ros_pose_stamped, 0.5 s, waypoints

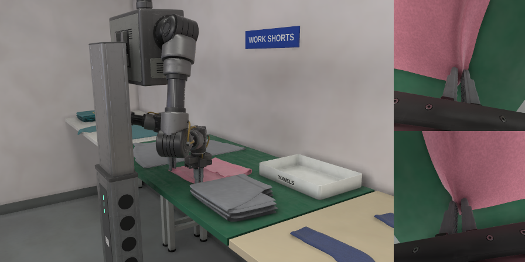R 208 -113 16, 0 0 -100, 100 0 0, 9. L 201 130 15, 0 0 -100, -100 0 0, 8. Base. Camera -533 -1414 566, 48 85 -21, 87 -50 -3
right_pose: {position: {x: 0.2081, y: -0.1131, z: 0.0159}, orientation: {x: -0.708, y: -0.706, z: -0.001, w: 0.002}}
right_gripper: {position: 0.0086}
left_pose: {position: {x: 0.2007, y: 0.1301, z: 0.0153}, orientation: {x: -0.709, y: 0.706, z: -0.002, w: 0.000}}
left_gripper: {position: 0.0082}
base: {forward: 0.0000, left: 0.0000, turn_left: 0.000}

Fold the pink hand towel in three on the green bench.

right_pose: {position: {x: 0.2136, y: -0.1146, z: 0.0138}, orientation: {x: -0.708, y: -0.706, z: -0.001, w: 0.002}}
right_gripper: {position: 0.0056}
left_pose: {position: {x: 0.2070, y: 0.1315, z: 0.0125}, orientation: {x: -0.708, y: 0.706, z: -0.003, w: 0.001}}
left_gripper: {position: 0.0052}
